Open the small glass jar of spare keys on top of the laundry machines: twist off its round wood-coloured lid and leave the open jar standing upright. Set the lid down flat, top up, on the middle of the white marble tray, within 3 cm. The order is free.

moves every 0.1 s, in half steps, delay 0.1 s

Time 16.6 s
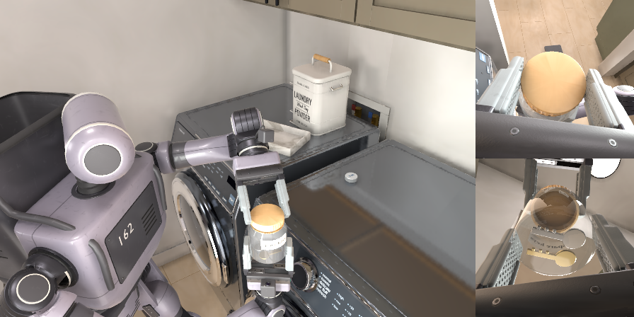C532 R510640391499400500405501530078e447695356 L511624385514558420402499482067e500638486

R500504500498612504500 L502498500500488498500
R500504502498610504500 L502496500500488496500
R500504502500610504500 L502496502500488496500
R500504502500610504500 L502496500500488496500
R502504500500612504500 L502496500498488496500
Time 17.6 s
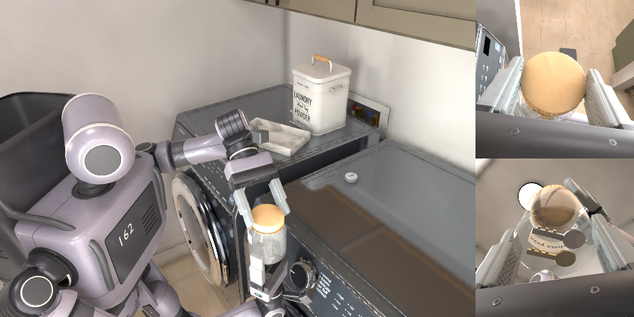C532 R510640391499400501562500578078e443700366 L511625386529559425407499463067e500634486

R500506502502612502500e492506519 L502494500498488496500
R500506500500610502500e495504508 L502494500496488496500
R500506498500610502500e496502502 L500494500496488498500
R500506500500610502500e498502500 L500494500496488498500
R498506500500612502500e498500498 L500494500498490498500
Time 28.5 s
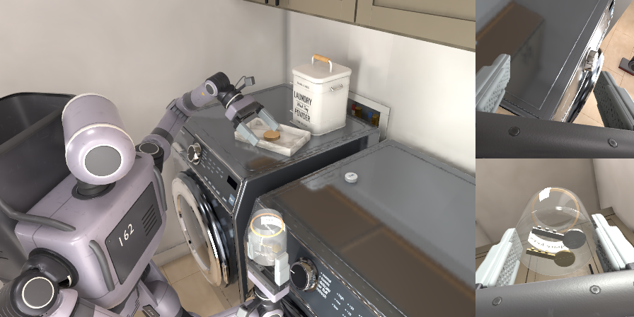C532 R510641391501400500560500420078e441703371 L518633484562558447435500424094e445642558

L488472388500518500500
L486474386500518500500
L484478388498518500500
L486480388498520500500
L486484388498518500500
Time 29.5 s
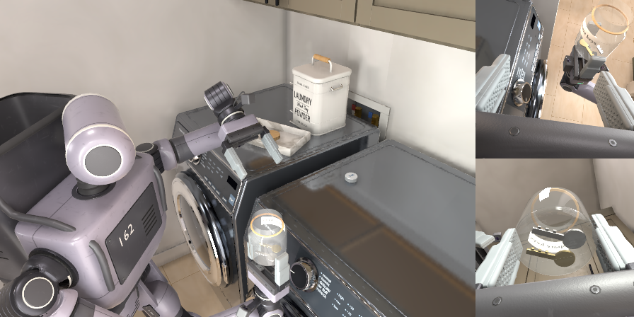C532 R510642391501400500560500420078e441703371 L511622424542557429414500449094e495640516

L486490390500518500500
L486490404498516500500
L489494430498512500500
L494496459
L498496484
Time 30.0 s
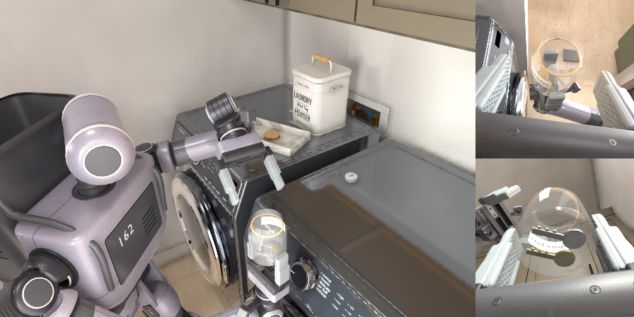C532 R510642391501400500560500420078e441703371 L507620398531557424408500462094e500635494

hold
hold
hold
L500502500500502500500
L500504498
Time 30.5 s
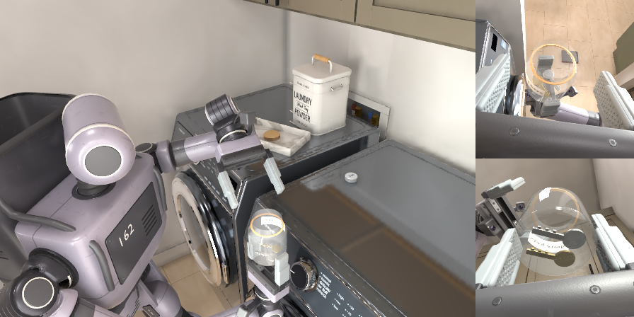C532 R510642391501400500560500420078e441703370 L507619396531557424407500462094e500635493

L505516492
L508532483
L511544475
L513552471
L513552469
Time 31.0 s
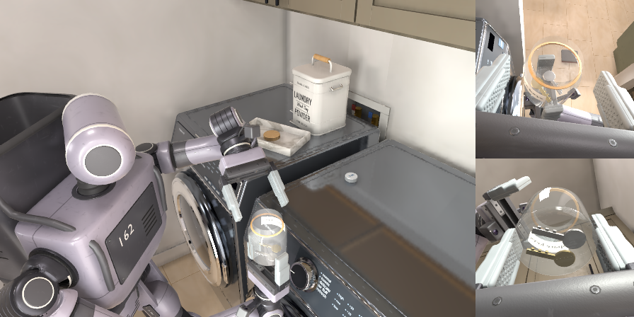C532 R510642391501400500560500420078e441703371 L509628391530557423407500463094e500640491

L511552471
L511544475
L508536481
L503520490
hold
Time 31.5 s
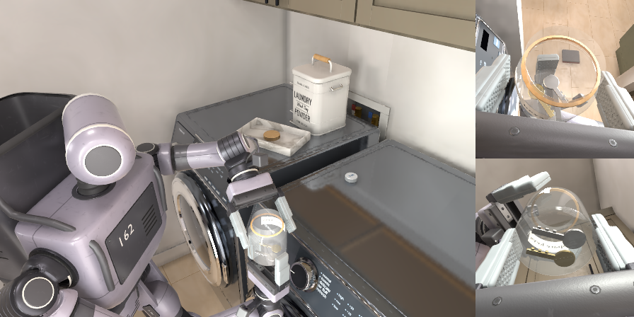C532 R510642391501400500560500420078e441703371 L512639385530557423407500463094e501646489

L500500500
L500500500500498500460
L500500500500498500460
L500498500500500500460
hold
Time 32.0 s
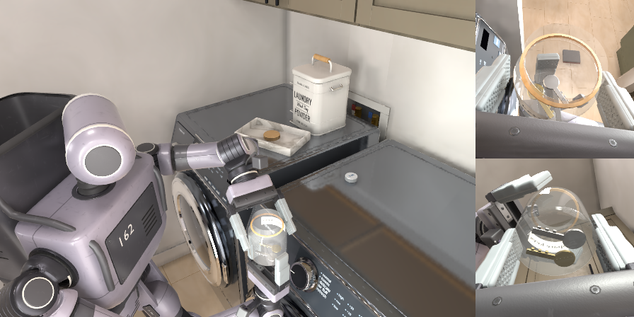C532 R510642391501400500560500420078e441703371 L512639385531557424407500463091e501646489

L502500500500500500460
L502500500500500500490
L502500500500500500490
L502500500500500500490
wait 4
R498498500500500498516
hold
hold
hold
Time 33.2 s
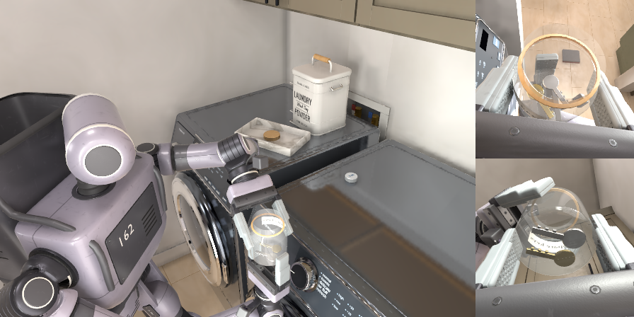C532 R510641391501400500560500420094e441703370 L512639385530557424407500463078e501646488

hold
hold
R500510500 L504488502500498500500
R500524500 L511472505500496500500
R500542500 L535472510498490500500
R498558500 L568496519498484500500
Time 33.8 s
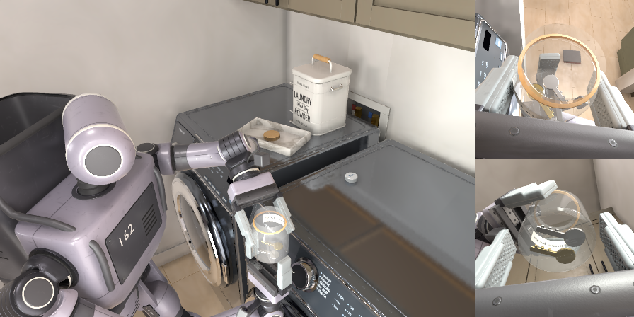C532 R510644391500400500560500420094e441703371 L513636386531557424408500462078e501644488

R500560500e500500496 L596520527500478500500
R502546500e505496494 L605534530500474500500
R500526498 L605538532500474500500
R498512500 L605542534500474500500
L603550535500474500500
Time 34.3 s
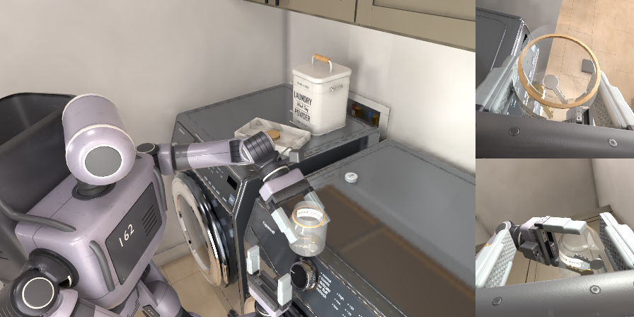C532 R510656391500400500560500420094e441702371 L537641392545557431417500445078e501646491

R500500500 L599554533500472498500
L593560534500474498500
L589564534500474500500
L585570535500474500500
L579572533500476500500
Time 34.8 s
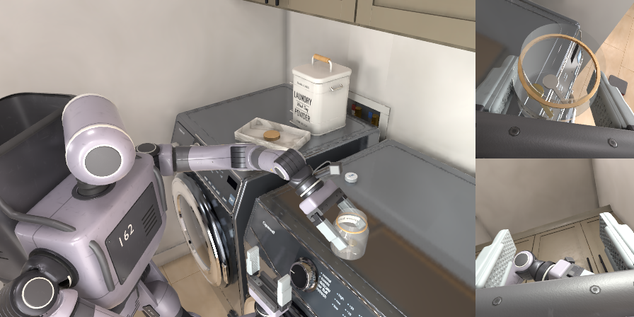C532 R510656391500400500561500420094e441702371 L563656401560557444432500426078e501653492

L569572528500480500500
L552566520498484498500
L535560514498488498500
L521554508500494500500
L512542503
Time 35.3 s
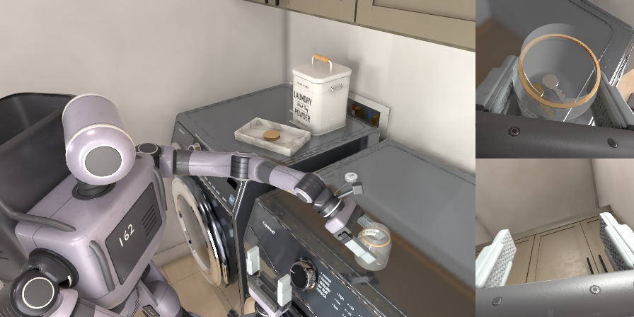C532 R510656391500400500561500420094e441702371 L579675408569556455446500416078e500660490

L504532500500498500500
L500520500
L498510500
hold
hold
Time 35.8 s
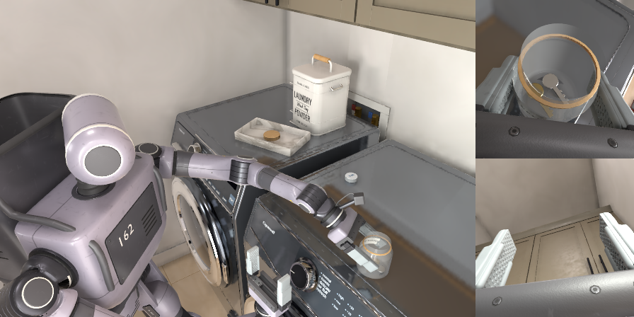C532 R510656391500400500561500420094e441702371 L581682409570556456447500415078e499663490

hold
hold
hold
R502502500
hold
hold
hold
L500500500500500500500
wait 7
L500500500500500500516
hold
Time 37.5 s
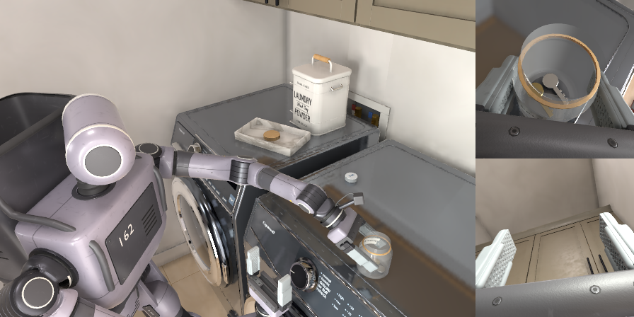C532 R510657391500400500561500420094e441702371 L581682409570556456447500415078e499663490

hold
hold
L498496502
L491484505502500502500
L485466510
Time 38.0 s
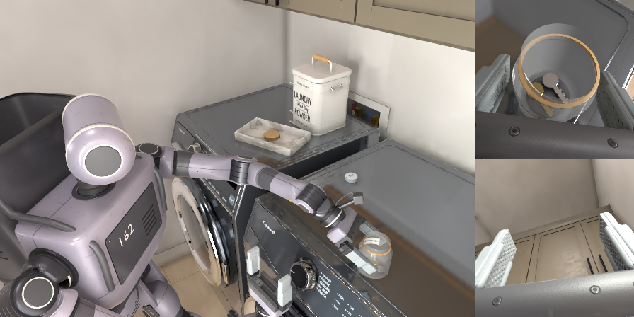C532 R510657391500400500561500420094e441702371 L580681409570556456447500415094e499663490

L476444516
L470430519
L466422520
L468426519
L476442516
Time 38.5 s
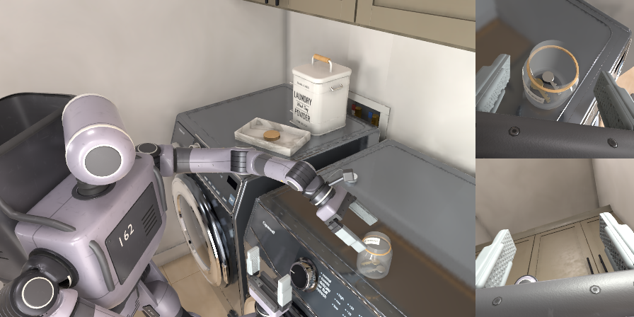C532 R510657391500400500561500420094e441702371 L573665413570557457447500415094e500658496

L485460510
L493482505
L498494502
hold
hold
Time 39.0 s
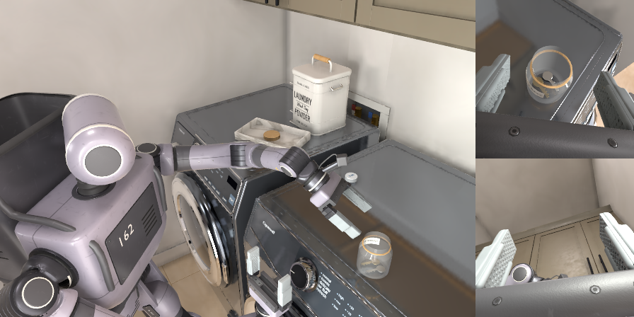C532 R510657391500400500561500420094e441702371 L570658415570557457447500415094e500654498

hold
hold
hold
hold
hold
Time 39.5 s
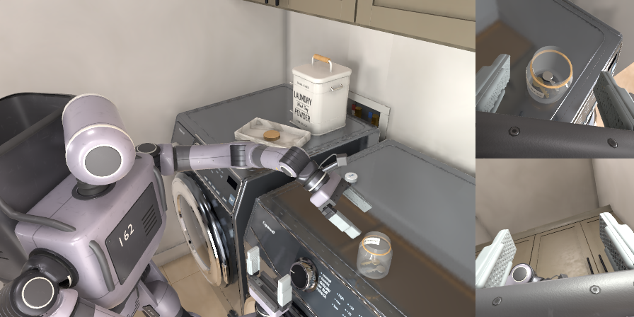C532 R510657391500400500561500420094e441702371 L570658415570557457447500415094e500654498

done
